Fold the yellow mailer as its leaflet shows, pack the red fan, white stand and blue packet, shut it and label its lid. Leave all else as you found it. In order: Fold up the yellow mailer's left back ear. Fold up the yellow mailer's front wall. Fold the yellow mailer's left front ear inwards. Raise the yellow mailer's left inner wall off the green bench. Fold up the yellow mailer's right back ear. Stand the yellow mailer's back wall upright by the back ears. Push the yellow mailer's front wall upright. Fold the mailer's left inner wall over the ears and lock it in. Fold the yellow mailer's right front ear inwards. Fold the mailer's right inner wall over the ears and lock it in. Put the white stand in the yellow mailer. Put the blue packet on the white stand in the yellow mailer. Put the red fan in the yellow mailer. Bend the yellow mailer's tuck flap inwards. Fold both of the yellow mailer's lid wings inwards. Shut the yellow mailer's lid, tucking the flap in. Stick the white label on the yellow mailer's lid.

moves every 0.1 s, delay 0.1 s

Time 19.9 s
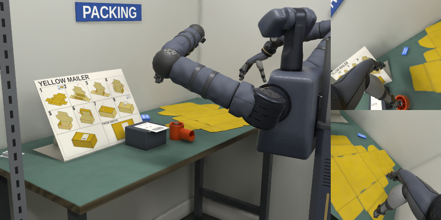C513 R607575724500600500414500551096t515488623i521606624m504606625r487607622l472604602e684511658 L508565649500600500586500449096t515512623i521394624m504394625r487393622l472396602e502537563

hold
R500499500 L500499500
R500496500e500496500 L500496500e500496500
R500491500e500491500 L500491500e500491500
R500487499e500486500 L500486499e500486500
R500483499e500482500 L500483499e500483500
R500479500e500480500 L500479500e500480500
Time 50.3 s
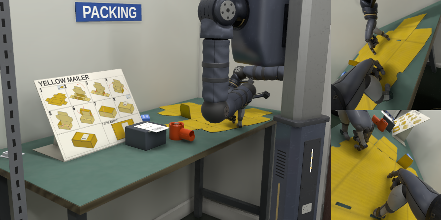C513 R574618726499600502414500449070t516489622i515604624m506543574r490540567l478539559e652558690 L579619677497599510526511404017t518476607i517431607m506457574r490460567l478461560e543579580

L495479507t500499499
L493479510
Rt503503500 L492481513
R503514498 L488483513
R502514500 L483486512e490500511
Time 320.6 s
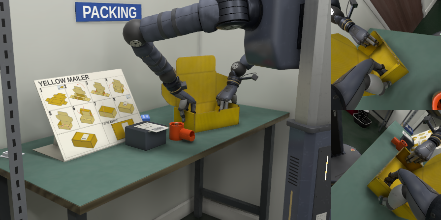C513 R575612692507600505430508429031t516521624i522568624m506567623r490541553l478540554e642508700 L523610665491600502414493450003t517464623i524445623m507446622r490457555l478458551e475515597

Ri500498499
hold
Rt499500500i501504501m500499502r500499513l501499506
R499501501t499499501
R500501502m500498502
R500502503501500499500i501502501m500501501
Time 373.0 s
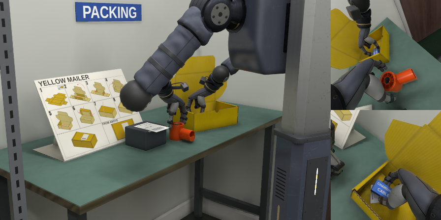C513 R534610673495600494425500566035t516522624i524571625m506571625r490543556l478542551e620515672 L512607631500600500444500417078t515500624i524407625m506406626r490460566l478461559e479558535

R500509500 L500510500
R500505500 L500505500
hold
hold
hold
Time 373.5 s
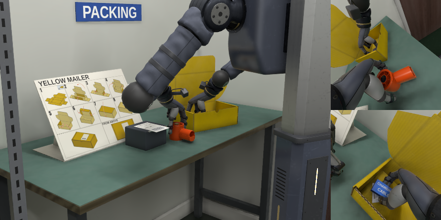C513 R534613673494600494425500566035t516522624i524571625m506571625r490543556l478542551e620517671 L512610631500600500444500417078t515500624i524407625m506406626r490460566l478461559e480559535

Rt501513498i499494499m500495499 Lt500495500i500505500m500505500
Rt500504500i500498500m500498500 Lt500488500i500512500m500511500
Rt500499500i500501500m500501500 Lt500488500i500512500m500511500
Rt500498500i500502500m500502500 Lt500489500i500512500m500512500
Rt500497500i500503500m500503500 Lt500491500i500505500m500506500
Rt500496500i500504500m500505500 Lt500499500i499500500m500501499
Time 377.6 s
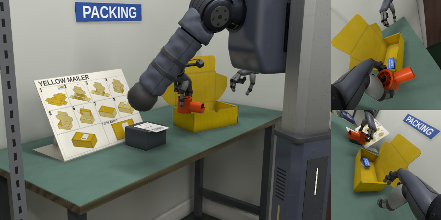C513 R589585704473596500404473498051t516514625i524580626m506580626r490540566l479539559e670494668 L523585647500600500470500405053t515488625i524420626m507420625r490458556l478458551e486564555

L525498534500481500500
L525499533500481500500
L525499533501482501500
L524499534501482501500e530501536
L525499534500481500500e521493539
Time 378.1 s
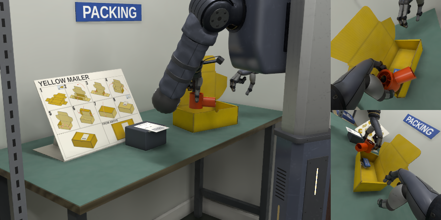C513 R589585704473596500404473498051t516514625i524580626m506580626r490540566l479539559e670494668 L537585665500600500505500400053t515488625i524420626m507420625r490458556l478458551e504568575

L524499534500481500500e517487541
L524499534500482500500e525488538
L524499533501482500500e532489534
L521498527501484500500e527487529
L516498521500488500500e516485524
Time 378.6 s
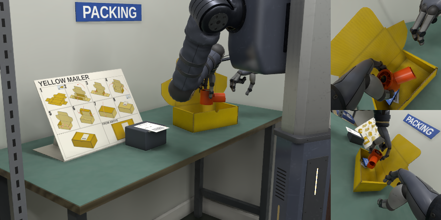C513 R590585704473596500404473498051t516514625i524580626m506580626r490540566l479539559e670494668 L549585683500600500538500408053t515488625i524420626m507420625r490458556l478458551e518561595

L508499511500494500500e507490514
L502500503
L499500500501500500500
hold
L500501499
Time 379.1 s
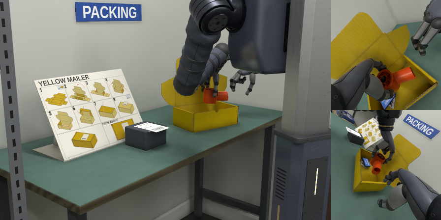C513 R589585704473596500404473498051t516514625i524580626m506580626r490540566l479539559e670494668 L551585686500600500543500410053t515488625i524420626m507420625r490458556l478458551e519559598

L501513499e492498500
L500526500m499509499r500499500e485496501
L498535500e488498499
L499539499e496503495
L500535499
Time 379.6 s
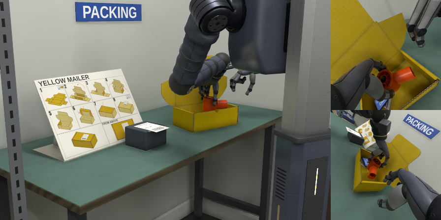C513 R589585704473596500404473498051t516514625i524580626m506580626r490540566l479539559e670494668 L551599686500600500543500410053t515488625i524420625m506420626r490457556l478458551e515558597

L500528499
L501520500
L500514500
L500507500
L500502500
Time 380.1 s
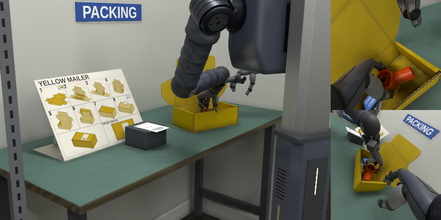C513 R589585704473596500404473498051t516514625i524580626m506580626r490540566l479539559e670494668 L551610686500600500543500410053t515488625i524420625m506420626r490457556l478458551e517560596

hold
hold
Rt499505500i500495500m500495500 L500500499t500491499i500505499m500504499
Lt499500500i500501500m500501500
Rt500505500i500494500m500495500 Lt500501500i500498500m500499500
Rt500504500i500494500m500495500 Lt500502500i500497500m500497500
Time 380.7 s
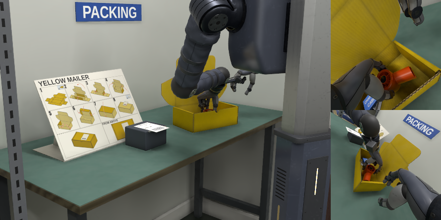C513 R589585704473596500404473498042t515518625i524575626m506575626r490540566l479539559e670494668 L552610686500600500543500410056t514490625i524419625m506419626r490457556l478458551e517561595

Rt500504500m500495500 Lt500503500i500496500m500496500
Rt500501500i500498500m500499500 Lt500506500i500493500m500493500r500501502l500501501
Rt500505499i500496499m500497499 Lt500504500i500495500r501503503l501503503
Rt500502500i500499500m500499500 Lm500497500r500501505l500501504
Rt500506499i500497499m500497499 Lr500501503l501501503
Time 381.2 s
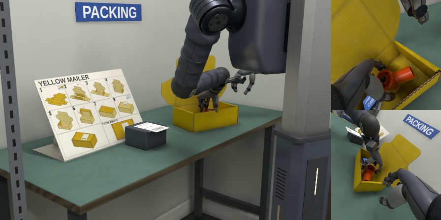C513 R589585704473596500404473498031t515524624i524569625m506570625r490540566l479539559e670494668 L552610686500600500543500410068t514495625i524412625m506411626r490459559l478460553e517561595

Rt500500501i500501500m501500500 Lt501500500r500500502l501500505
Rt500499500 L500492500r500500502
L500479500r500500502l500500504
L500468500r500500502l500500502
L500461500r500500502e493491509
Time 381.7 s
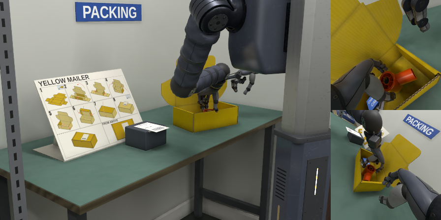C513 R589585704473596500404473498031t515524624i524569625m507569625r490540566l479539559e670494668 L552602686500600500543500410068t515495625i524412625m506411626r490459563l478461559e516559596

L501455500500499500500r500500502e494488512
L503452500r500500502
L506450500499498500500e498481519
L509449500499497500500e492470526
R498501499500498501500 L510448500500497500500e488462529
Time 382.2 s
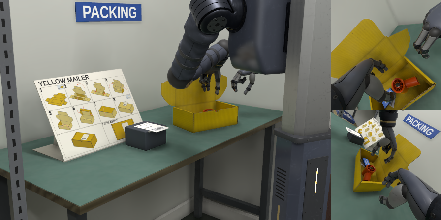C513 R589585704473596500404473498031t515524624i524569625m507569625r490540566l479539559e670494668 L554575686500600500546500411069t515495625i524412625m506411626r490459566l478461559e513550606

R495503497502493502500e499510501 L509449500500498500500r500501501e488457528
R493505496503489503500e498517501 L509449499500498500500e491452527
R492506495503487504500e496519501 L510448499500497500500e494449525
R492507494504486505500e493518502 L506449501499497500500e495446522
R492507494504485505500e490516503 L499450505499497500500e493445517
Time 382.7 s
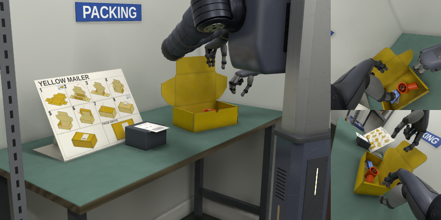C513 R586588702467594499408468478031t515524624i524569625m507569625r490540566l479539559e668502668 L559547686500600501550501414069t515495625i524412625m506411626r490460566l479461559e508523619

R491507494504485505500 L485460512500497500500e486448509
R490507494504485504500 L467479518500497500500e479463500
R491506495503487504500 L456493523e478482494
R493504496502490503500 L453501524500498499500
R496503497502493502500 L458504521
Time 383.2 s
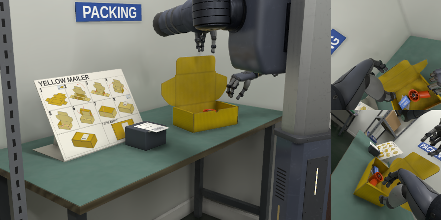C513 R581591699460592496420463454031t515524624i524569625m507570625r490540566l479539559e661508670 L542537696500600500555500416069t515495625i524412625m506411626r490460566l479461559e499507620

L467504516
L480502510501499501500
L492501504
hold
hold
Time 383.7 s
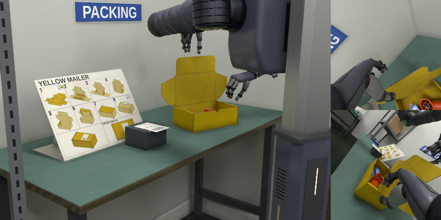C513 R581591699459591496421463451031t515524624i524569625m507570625r490540566l479539559e660509671 L532538701500600501556501417069t515495625i524412625m506411626r490460566l479461559e496507618

R496509498 L502505497502500501500t500496500i500504500m501504500
R492518496 L504511494504501503500t500488500i500512500m501512500
R492521495 L504516494504501503500i500512500m500512500
R494520496 L502517495t500489500i500512500m500513499
R495518496 L501518497t500490500i500510500
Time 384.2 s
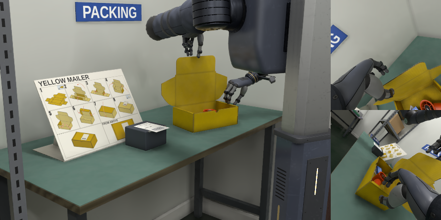C513 R578600697460591495421463451031t515524624i524569625m507570625r490540566l479539559e656515671 L533544699496600505555507417043t515483625i524425626m506425626r490460566l479461559e494512617

R496515497 L501518499t500491500i500506500m500506500
R498509499500501500500 L500518500t500497500i500504500m500505500e499506498
L500517500501500500500t500497500m500503500
L500514500t500496499i499503499m500502499r500500499
L500511500t500498500i500501500m500501500
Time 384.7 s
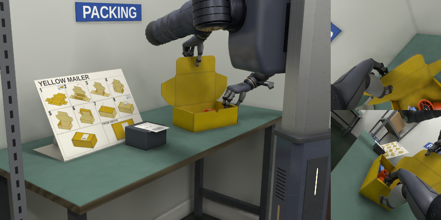C513 R577604696460591496421463452031t515524624i524569625m507570625r490540566l479539559e654518670 L533552699496600507555508417027t515474624i524433625m506433625r490460564l479461559e494516616

L500510499r500500502
L500509500i500499500r500500503
hold
Lr500500504
hold
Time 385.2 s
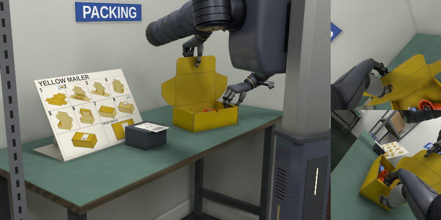C513 R577604696460591496421463452031t515524624i524569625m507570625r490540566l479539559e654518670 L533553699495600507555508417026t515474625i523433625m506433625r490460562l478461559e494516616

Lr499500505
hold
R500501502 Lr500500506
hold
Lr500499507
Lr500499507
Lr500499508
Rt500505500i500496500m500496500 Lt500494500i500504500m500505500r500500503
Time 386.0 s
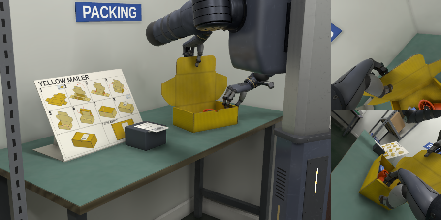C513 R577604696459591496421463452031t515524624i524569625m507570625r490540566l479539559e654518670 L533552699495600507555508417026t515474625i523433625m506433625r490459565l478461559e494516616

L500510500r500500502
Ri500495500m500495500 Lt500494500i500504500m500505500r500500501
Rt500504500i500495500m500495500 Lt500495500i500504500m500505500
Rt500504500i500495500m500495500 Lt500495500i500504500m500505500
Ri500495500m500495500 Lt500495500i500504500m500505500
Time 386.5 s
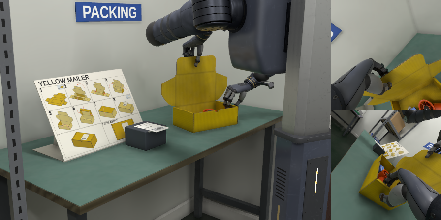C513 R577604696460591496421463452015t515531624i524561625m507561625r490540566l479539559e654518670 L533553699495600507555508417009t515465625i524440625m506442625r490459563l478461559e494516616

Rt500504500i500495500m500495500 Li500504500m500505500
Rt500504500i500495500m500495500 Lt500500499i500504500m500505500
Rt500504500i500495500m500497500 Li500505500m500505500
Rt500499500i500495500m499500500 Li500505500
Rt500508498i499496499m499495498 Li500505500
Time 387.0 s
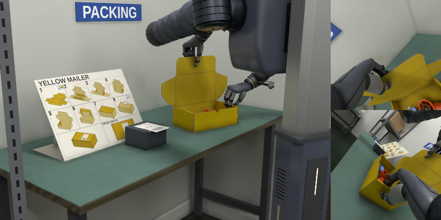C513 R577604696459591496421463452009t515533625i524556626m507558626r490540566l479539559e654518670 L533553698495600506555508417003t515465624i524446625m506449626r490459563l478461559e494516616

Rt503525490i497489495m499487494r500501498l500500498 Lt500491498i499503499m499504498
Rt505539480i495482490m499480489r500500497l501500497 Lt502474490i497509495m499512493r500500501l501500498
Rt506542475i495479489m498479487r500500497 Lt505461479i496516491m498518488r500500498
Rt507541476m499478487r500500497l501501497 Lt506459475i496517490m497520486r500499498l501500497
Rt507540477i496478489r500500497 Lt506459476i497517491m496520487r500499498
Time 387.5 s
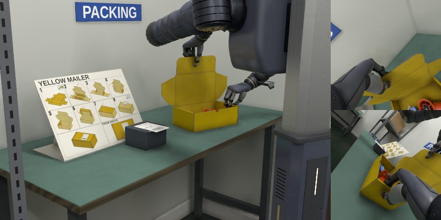C513 R577604696460591496421463452004t515537623i525555625m506557625r490540562l479540556e654518670 L533553698496600506555508417000t515462623i523450624m506450624r490458560l479461557e494516616

Rr500500497l500500498 Lr500499498l501500498
Rr500501497l500500498 Lr499499498l500500498
Lm498521487r499499498l500500498
Rr500501497l500501498 L499507500499499500500
R499501501 L500507499502499502500r500500498l500499498
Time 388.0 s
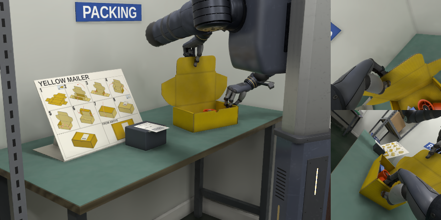C513 R577604696460591496421463452004t515537623i524555625m505557625r490541558l479540553e654518670 L534553699496600507555508417000t515461623i522450624m506450625r490457557l479461554e494516615

R499503501 L500507499506500505500
Rr500501499l500501499 L500508498510500507500
R499503501 L500509498512499508500l500499498
L501509498513499509500
L501510498514500510500e499507497
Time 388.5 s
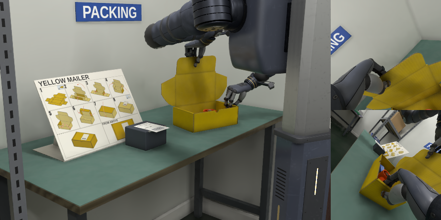C513 R577604696460591496421463452004t515537623i524555625m505557625r490542556l478542551e654518670 L534553698483595525553531421000t515461623i522450624m506450625r490456556l478459551e493519614

L501511498514500510500e499507497
L501511498514499509500e501509498
L501512498514499509500e503511498
L500512498515500509500m498522485l500499500e504511498
L501511497515500509500e505511499
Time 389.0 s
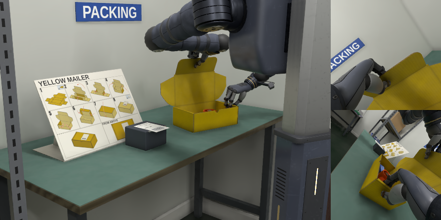C513 R577604696460591496421463452004t514537623i524555625m505557625r490542556l478542551e654518670 L535554697467580550544559433000t515461623i522449624m506450625r490456556l478459551e493522613

L501511497514499509500e507511500
L501510498515499509500e508511500
L500510498515500509500e508511500
L501510497515500509500e509511500
L501509497515499509500e511514499
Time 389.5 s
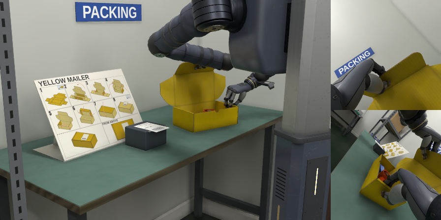C513 R577604696460591496421463452004t514537623i524555625m505557625r490542556l478542551e654518670 L536556695455557568531582452000t515461623i522449624m506450625r490456556l478458551e497527613

L502510496515500509500e511520496
L503511495515500509500e511525493
L504515494513500508500e512528491
L504520494510500506500e512528489
L503519495506500504500t506462477m498524483e510522490
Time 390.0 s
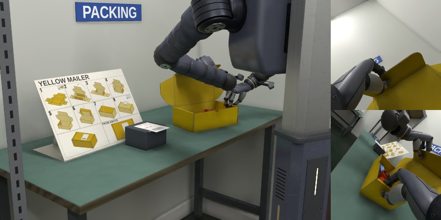C513 R577604696460591496421463452004t514537623i524555625m505557625r490542556l478542551e654518670 L538560692448532579517595474000t515460623i522448625m506448626r490457556l478458551e503539610

L501513498
Ri495477488m499477486r499501499
hold
hold
L500504500500499500500t502479491i499510496m499513493
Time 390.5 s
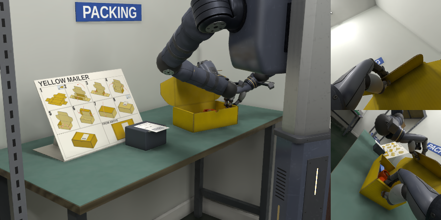C513 R577604696460591496421463452004t514537623i522555625m506557625r489543556l478542551e654518670 L538562691447528580515596476000t515460623i522449624m506449625r490457556l478458551e504541609

L502503498t500499500i500501500m500501500e503507496
L503505497t500501500i500498500m500499500e503511494
L503509496t500502500i499497500m500498500e504512493
L503512497500500500500t500503499i500497499m500498499e505512493
L502513497t500508500i500494500m500492499r500501502l500501501e505512493
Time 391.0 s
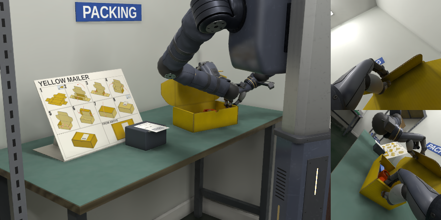C513 R577604696460591496421463452004t514537623i522555625m506557625r489543556l478542551e654518670 L540564689446527580515596478007t515464623i523441625m506442627r490457556l478458551e505546606

L502513498t500515501i500485500m500484498r500500504l501502504e505511493
L501514499t500512501i500485499m500484497r500501504l501501503e506511493
Rt507539478 L501514500i500488498m500489497r500503504l501501505e506511493
L500513500i501494498r500503505e506510493
L500513500i501498499m500502501r500501506l500500503e506510493
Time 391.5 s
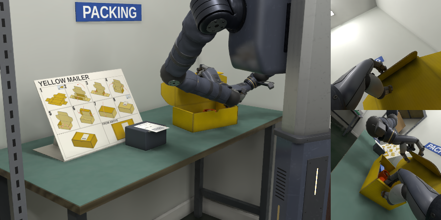C513 R577604696460591496421463452004t514537623i522555625m506557625r489543556l478542551e654518670 L541570688446527580515596477041t515477624i523421624m506421623r490460563l478460557e508551602

L499512500i501502500m500506502r500500504l500500502e506510493
L498512501i500505501m500509501r500500504e505507495
L498511503i500506501m500510500r500500501e504503498
Li500506501m500511499r500500499
Li500506500m500512498l501501501
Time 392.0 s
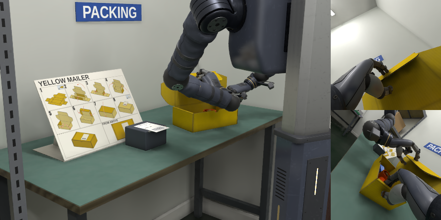C513 R577604696460591496421463452004t514537623i522555625m506557625r489543556l478542551e654518670 L541574688446527580515596478039t515477624i524424625m507423627r490460567l478460559e510554600

Li500506500m500513498
Lm499512497
Li499504500m499512497
Li499502500
Lm500510497
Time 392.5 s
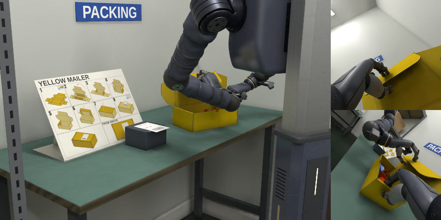C513 R577604696460591496421463452004t514537623i522555625m506557625r489543556l478542551e654518670 L541574688446527580515596478032t515477624i523431625m506429626r490460566l479461560e510554600

Li500499500
Li500498500
Lm500506498
L499499501
L500489499499500499500m500505498e493501496
L500478498498501498500e488501494
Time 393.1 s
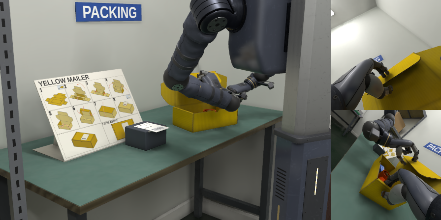C513 R577604696460591496421463452004t514537623i522555625m506557625r489543556l478542551e654518670 L541573688446527580515596477031t515477624i523429625m506433624r490460566l479461560e509554600

L499472500496501497500m500502499
L499470501495500497500m499500500
L504471494496499498500m500498501
L510475486497500498500m500496502
L511479483498500498500m500495502e499503496
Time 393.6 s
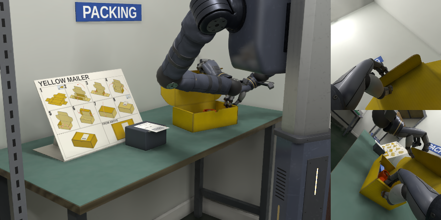C513 R577604696460591496421463452004t514537623i522555625m506557625r489543556l478542551e654518670 L543559685448535578519594471031t515477624i523429625m506434624r490460566l479461560e503552599

L509484485498500499500m500496501e502508493
L505492492
hold
hold
hold
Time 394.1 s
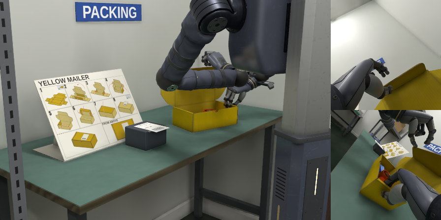C513 R577604696460591496421463452004t514537623i522555625m506557625r489543556l478542551e654518670 L546553680449538577520593468033t515477624i523429625m506429625r490460566l479461560e504554597

hold
Rt506538479
L500501501
hold
L500501501
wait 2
R500502501t504526488i498484493m499484491 L493500495499501496500
R500501501t501507498i500496498m500496498 L487500490497502492500
Rt500499500i500501500m500501500 L482501487495504491500
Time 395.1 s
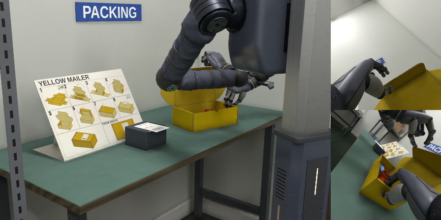C513 R577604697459591496421463452004t514537623i523555625m507557625r489543556l478542551e654518670 L544553679451540577524591467033t515477624i523429625m506429625r490460566l479461560e501555595

R500501500t500498500i499502500m499502500 L480501485495504490500
Rt500497500i499503500m499503500 L480500484495504489500
R500499501t500495500i499505500m500504500r500500501l500500501 L480500484495504489500e474495480
R502490502t500488500i500512499m500511499r500498504l501498503 L480501484495504489500e474493480
R504480504t500491501i501510500m500509500r500499503l500499503 L480501484495504489500
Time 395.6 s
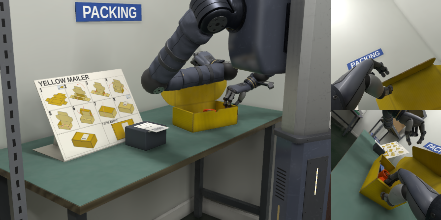C513 R577604697460591496421463452016t514531624i522561625m506562626r490543557l478542552e655517670 L534554670467556576538582456033t515477624i523429625m506429625r490460566l479461560e487553584

R510473507r500499506l501498505 L480501484495504489500
R514470511498502500500t501499500i501502500m500501500r500499505l500500503 L480500484495504490500
R514474513494506499500t501500500r500500504l500500503 L481500484495504490500
R510479514490511499500i501500500r500500502l500500502 L481501485495504489500e475486475
R508483513488513499500r500500502 L480501487495504489500
